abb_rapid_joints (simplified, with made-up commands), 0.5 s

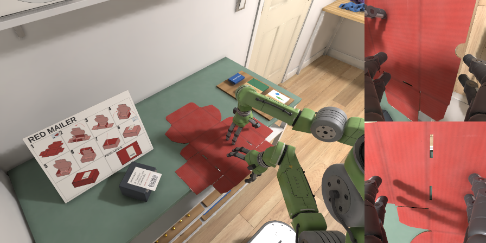R joints -14 -1 70 24 31 -116 -38, 540 -114 827, 0 -14 -99, -2 99 -14, 126, tips 18 -75 147, 18 74 147, -18 74 147, -18 -73 147. L joints -39 -61 86 66 1 -80 68, 412 36 827, 51 2 -86, -86 -2 -51, 116, tips 18 66 146, 18 -66 147, -18 -66 147, -18 66 147. Torso joints 707. Base. Camera 149 587 1703, 52 -44 -73, -64 -77 0
T_ROB_R: MoveAbsJ [-14.3,-0.9,69.6,24.0,31.3,-116.3,-38.2], v10, fine, tool0;
T_ROB_R: g_MoveTo 126.1;
T_ROB_R: Set_thumb [18.4,-74.6,146.5];
T_ROB_R: Set_index [18.4,74.4,146.8];
T_ROB_R: Set_middle [-18.4,74.4,146.8];
T_ROB_R: Set_ring [-18.4,-73.5,147.0];
T_ROB_L: MoveAbsJ [-39.3,-61.4,86.3,65.7,1.5,-80.3,67.7], v10, fine, tool0;
T_ROB_L: g_MoveTo 115.8;
T_ROB_L: Set_thumb [18.4,65.7,146.3];
T_ROB_L: Set_index [18.4,-66.1,146.8];
T_ROB_L: Set_middle [-18.4,-66.1,146.8];
T_ROB_L: Set_ring [-18.4,65.9,147.0];
Set_torso [707.3];
Set_base [0.0,0.0,0.0];

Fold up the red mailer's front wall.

T_ROB_R: MoveAbsJ [-14.2,0.2,66.4,24.0,29.8,-113.2,-39.5], v30, fine, tool0;
T_ROB_R: Set_thumb [18.4,-74.5,146.6];
T_ROB_R: Set_index [18.4,74.0,146.4];
T_ROB_R: Set_middle [-18.4,74.0,146.4];
T_ROB_R: Set_ring [-18.4,-73.9,146.9];
T_ROB_L: MoveAbsJ [-37.1,-58.7,86.6,64.3,2.4,-80.2,65.0], v40, fine, tool0;
T_ROB_L: g_MoveTo 116.1;
T_ROB_L: Set_index [18.4,-66.5,146.7];
T_ROB_L: Set_middle [-18.4,-66.5,146.7];
T_ROB_L: Set_ring [-18.4,66.2,146.9];
Set_base [0.0,0.1,0.0];
